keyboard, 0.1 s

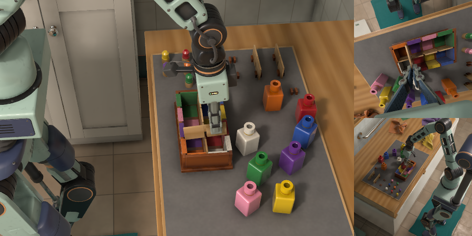R 82 934 790, 11 99 0, -8 1 100, 3. Base. Camera 1037, 0 76 65, 100 0 0

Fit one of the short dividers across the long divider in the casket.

> a1 f1 x3
